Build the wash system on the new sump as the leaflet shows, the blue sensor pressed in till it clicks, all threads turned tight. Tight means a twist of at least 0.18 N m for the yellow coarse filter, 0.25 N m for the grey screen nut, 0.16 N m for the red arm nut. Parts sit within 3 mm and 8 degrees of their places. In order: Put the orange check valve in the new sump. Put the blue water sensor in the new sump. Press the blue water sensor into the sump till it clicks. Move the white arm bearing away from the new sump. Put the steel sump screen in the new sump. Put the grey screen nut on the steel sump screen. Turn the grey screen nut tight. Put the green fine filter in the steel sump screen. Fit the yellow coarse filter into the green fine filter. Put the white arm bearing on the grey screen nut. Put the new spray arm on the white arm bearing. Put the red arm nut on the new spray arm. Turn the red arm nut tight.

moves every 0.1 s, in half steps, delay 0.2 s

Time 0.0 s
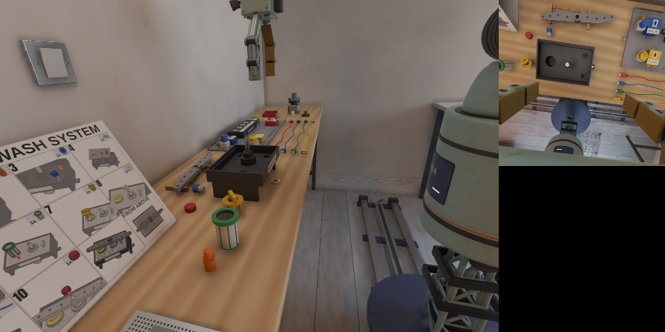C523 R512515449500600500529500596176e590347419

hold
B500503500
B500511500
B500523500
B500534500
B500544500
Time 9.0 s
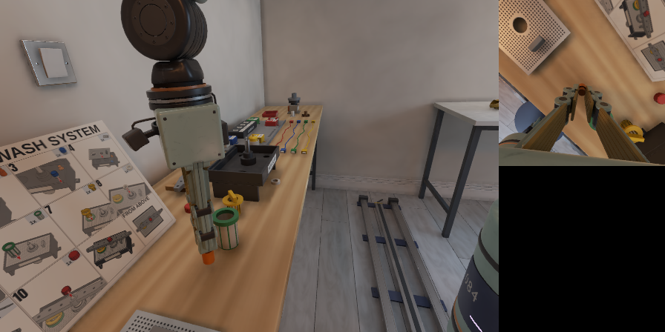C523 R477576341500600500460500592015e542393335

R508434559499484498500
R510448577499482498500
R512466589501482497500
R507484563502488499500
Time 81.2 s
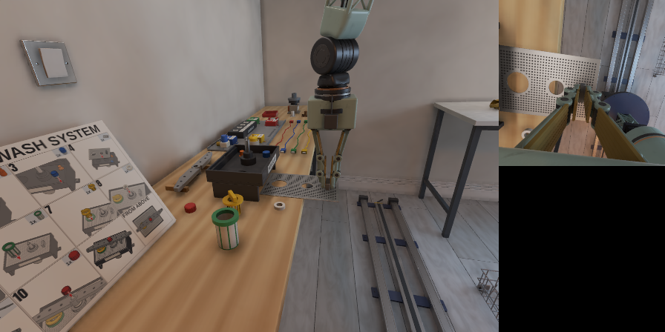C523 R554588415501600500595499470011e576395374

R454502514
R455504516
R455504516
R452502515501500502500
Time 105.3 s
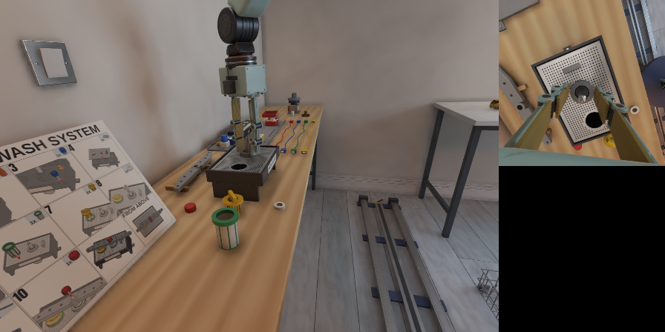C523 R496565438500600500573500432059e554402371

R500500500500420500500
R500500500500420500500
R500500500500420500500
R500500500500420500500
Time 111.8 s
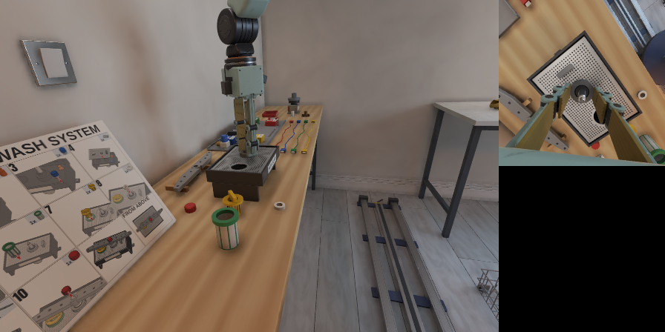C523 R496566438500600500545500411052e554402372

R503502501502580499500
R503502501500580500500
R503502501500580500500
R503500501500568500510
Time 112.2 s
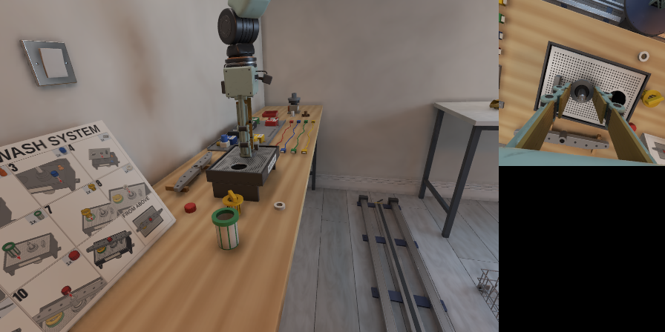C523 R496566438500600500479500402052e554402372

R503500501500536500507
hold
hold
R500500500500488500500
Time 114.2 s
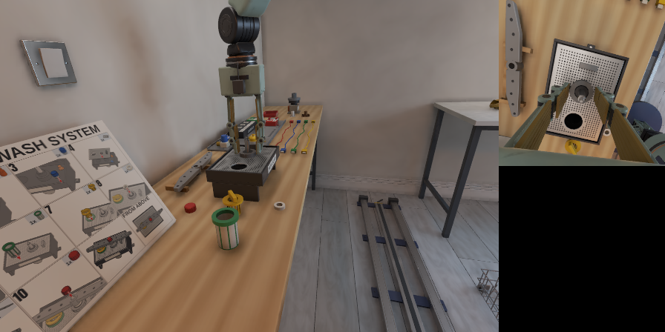C523 R496565438500600500598500481059e554402371

R500500500500420500500
R500500500500420500500
R500500500500420500500
R500500500500420500500
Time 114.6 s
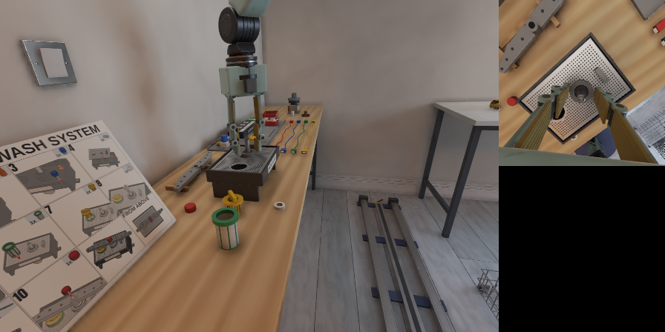C523 R496565438500600500588500548059e554402371

R500500500502422499500
R500500500502420499500
R500500500500420500500
R500502500500420500500
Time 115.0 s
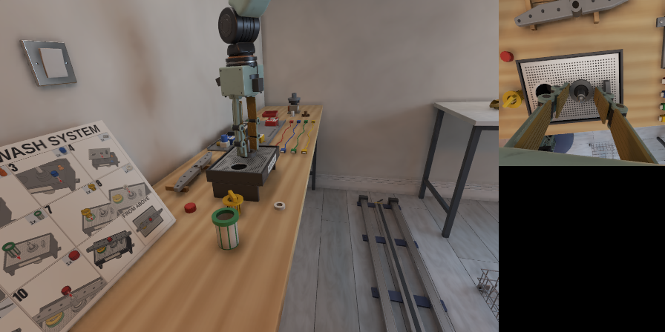C523 R496565438500600500545500590059e554402371

R500500500500422500500
R500498500500420500500
R500500500500420500500
R500500500500420500500
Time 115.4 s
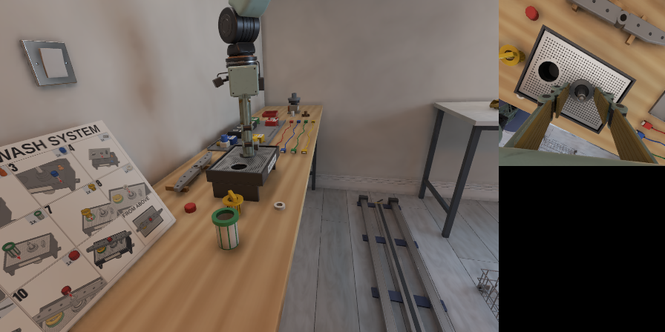C523 R496565438500600500485500599059e554402371

R500500500500420500500
R500500500500422500500
R500500500500422500500
R500500500500420500500
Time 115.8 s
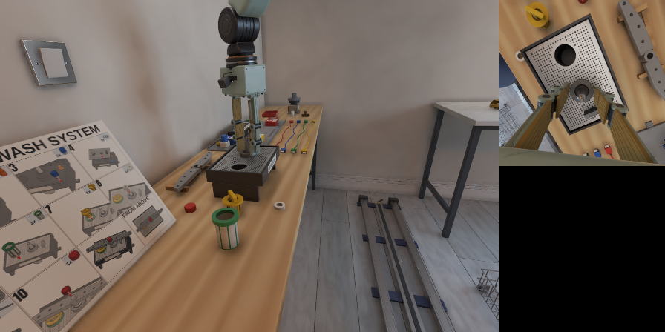C523 R496565438500600500431500572059e554402371

R500500500500420500500
R500500500500420500500
R500500500500420500500
R500500500500420500500
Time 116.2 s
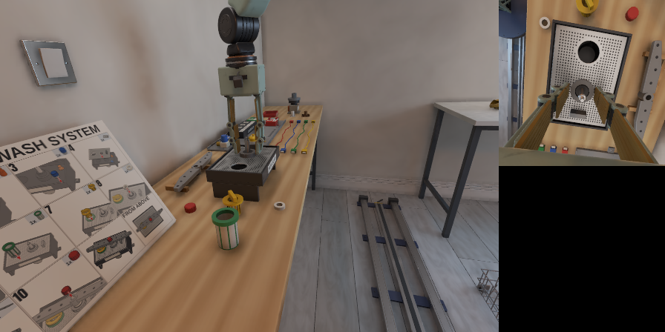C523 R496565438500600500402500520059e554402372

R500502500500420500489
R500502500500442500500
R500502500500474500500
hold
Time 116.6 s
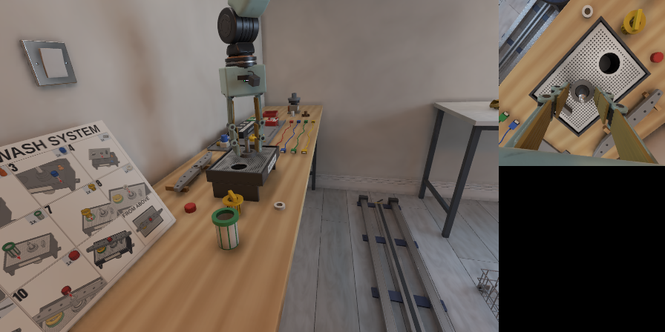C523 R496565438500600500408500461057e554402372

hold
hold
R502500499500536500500
R502500499500570500500
R502500499500582500500
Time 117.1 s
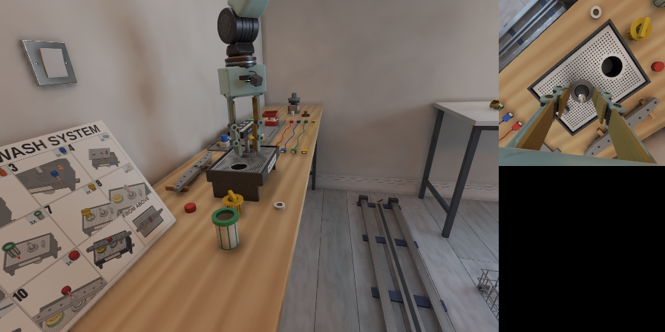C523 R496565438500600500411500455052e554402372

R502500499500582500500
R500500500500582500500
R500500500500582500500
R500500500500580500500
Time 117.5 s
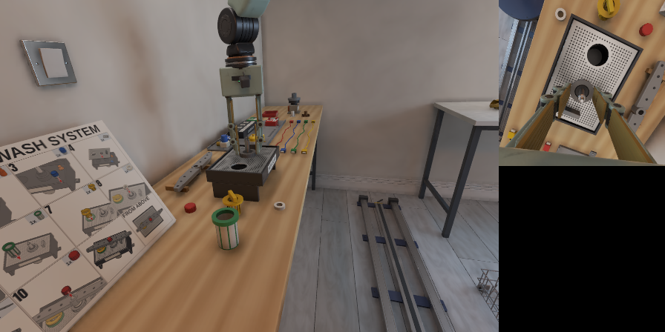C523 R496565438500600500400500502052e554402372

R501500502500580500500
R501500502500580500500
R500500500500580500500
R500500500500580500500
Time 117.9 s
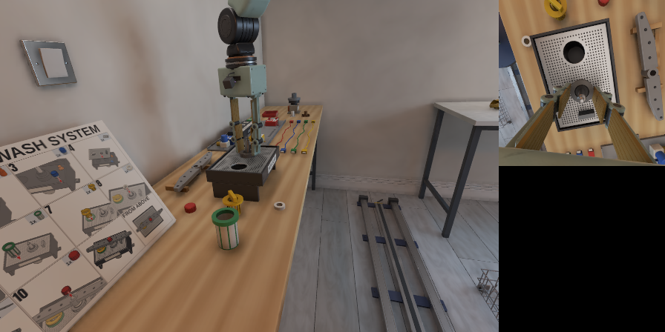C523 R496565438500600500420500560052e554402372

R500500500500580500500
R501500502500580500500
R501500502500580500500
R501500502500580500500
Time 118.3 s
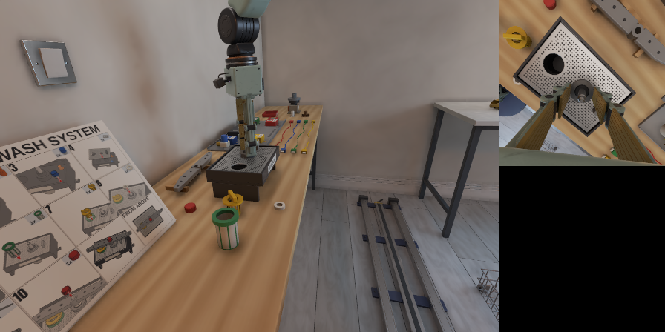C523 R496565438500600500469500595052e554402372

R501500502500580500500
R501500502500580500500
R501500502500580500500
R501500502500580500500
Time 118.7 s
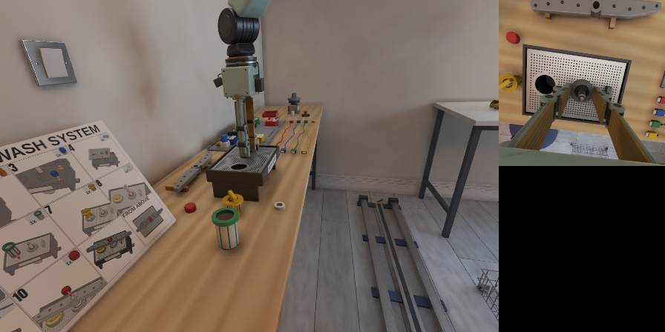C523 R496565438500600500536500593052e554402371

R501500502500580500500
R501500502500580500500
R501500502500582500500
R501500502500582500500
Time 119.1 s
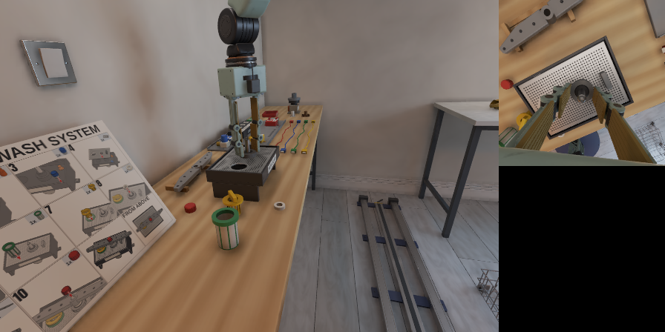C523 R496566438500600500583500555052e554402372

R501500502500580500500
R501500504502580499500
R501500504502580499500
R501500502500580500500
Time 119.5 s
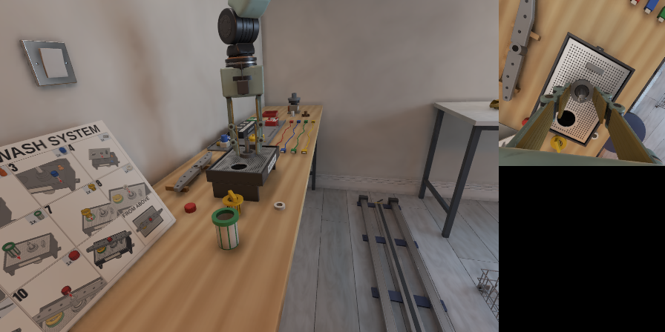C523 R496566438500600500600500497052e554402372

R501500502500580500500
R501500502500580500500
R501500502500580500500
R501500502500580500500
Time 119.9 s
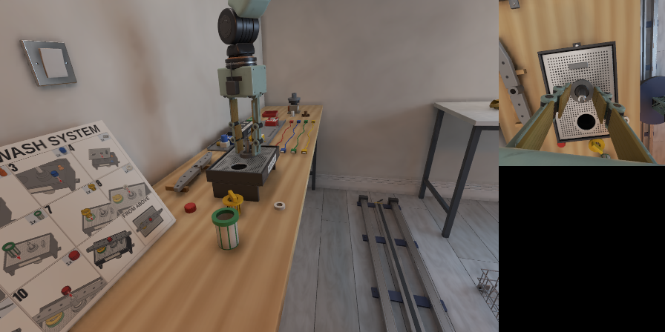C523 R496566438500600500580500440052e554402372

R503500501500580500500
R503500501500580500500
R503500501500580500500
R501500502499580498500
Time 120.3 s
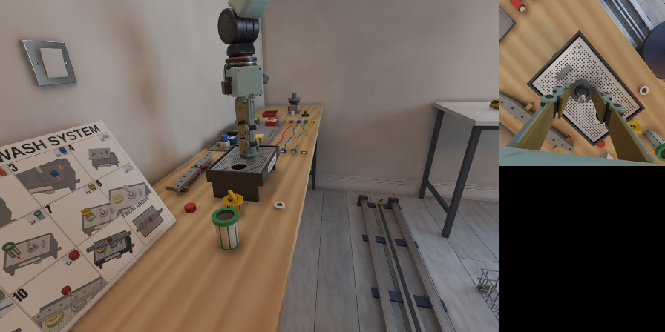C523 R496566438500600500531500405052e554402372

R503500501499580498500
R503500501500580500500
R503500501501568502510
R503500501500536500507
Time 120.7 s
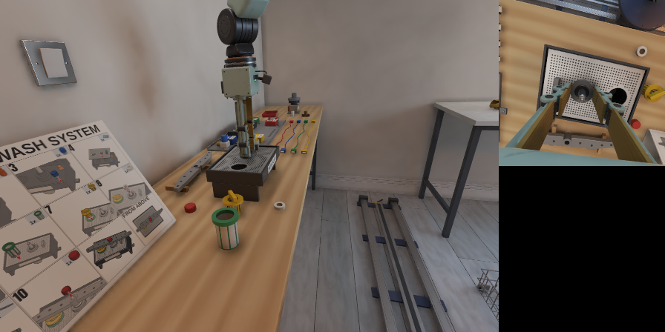C523 R496566438501600500470500404052e554402372

hold
hold
R500500500500488500500
R500498500500456500500
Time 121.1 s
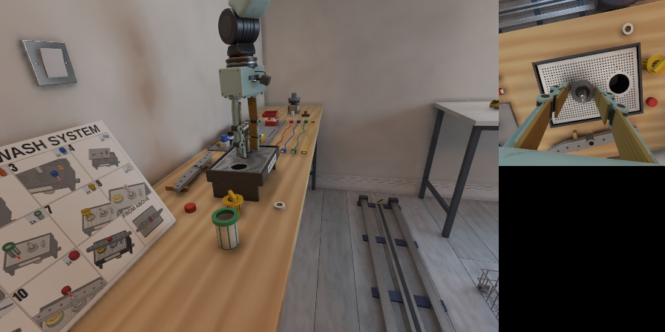C523 R496566438500600500442500418062e554402372

R500496500500430500500
R500496500500420500500
R500498500500420500500
R500500500500420500500
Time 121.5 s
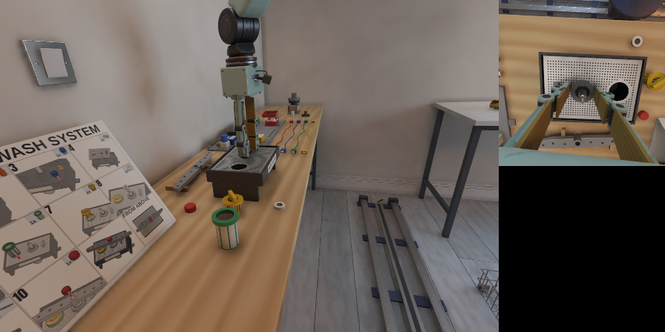C523 R496565438500600500469500405059e554402372

R500500500500420500500
R500500500500420500500
R500500500500420500500
R500500500500420500500
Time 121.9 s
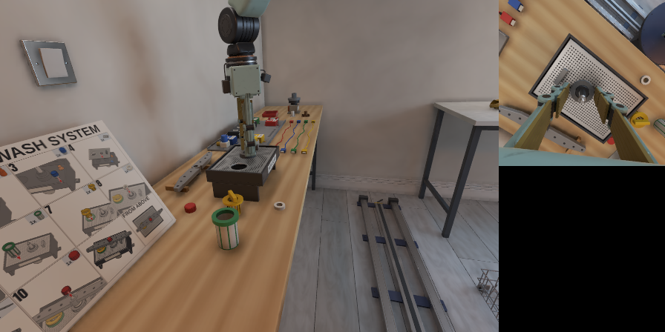C523 R496565438500600500529500404059e554402371

R500500500500420500500
R500500500500420500500
R500500500500420500500
R500502500500420500500
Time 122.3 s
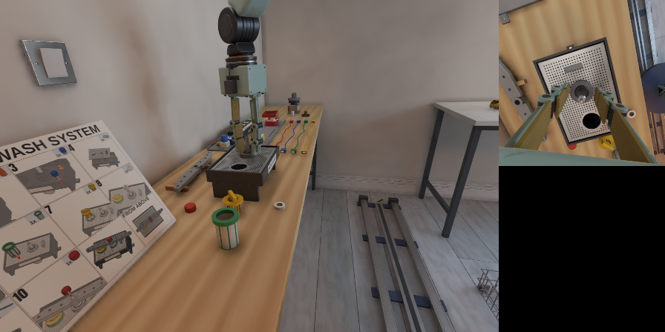C523 R496565438500600500574500433059e554402371

R500504500500420500500
R500504500500432500489
R500502500500464500500
hold
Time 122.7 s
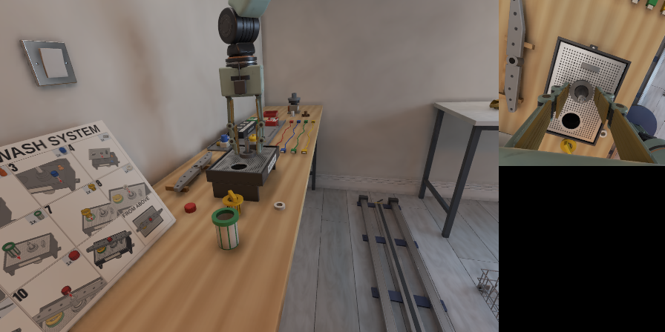C523 R496565438500600500599500488059e554402372

hold
hold
hold
hold
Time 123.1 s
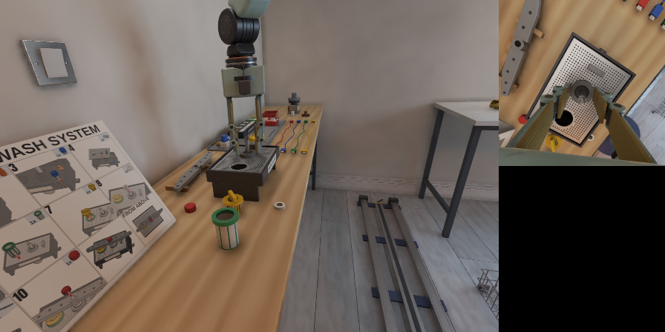C523 R496566438500600500599500512052e554402372

hold
R502500499500532500500
R502500499500562500500
R502500499500572500500
R500500500500574500500
R500502500500574500500
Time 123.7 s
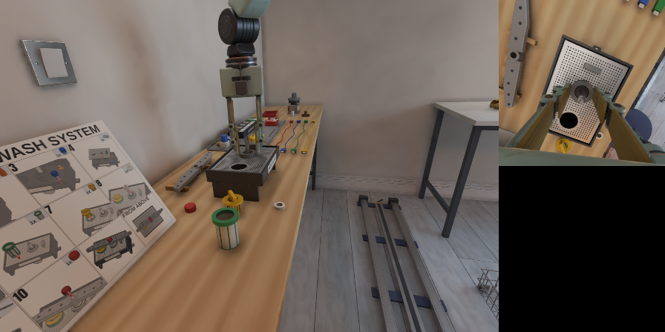C523 R496566438500600500599500489052e554402372

R500502500500574500500
R500502500500572500500
R500502500500572500500
R500500500500572500500
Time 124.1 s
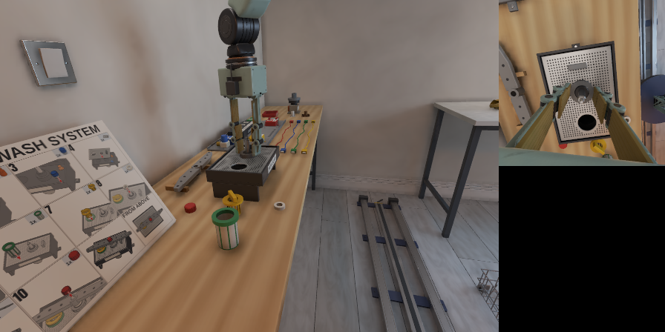C523 R496566438500600500583500444052e554402372

R500500500500568500500
R500500500500552500500
R499500503500534500500
R499500503500524500500
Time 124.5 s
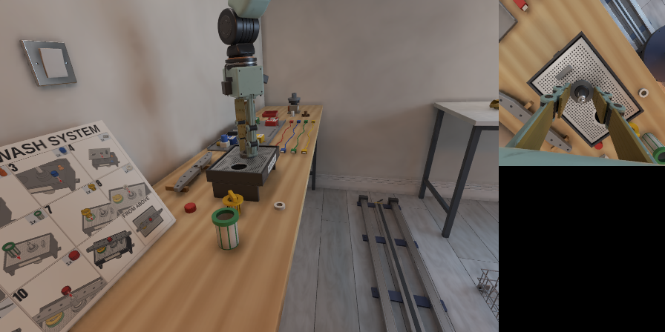C523 R496566438500600500536500407052e554402371

R499500503500522500500
R499500503500524500500
R499500503500524500500
R499500503500524500500
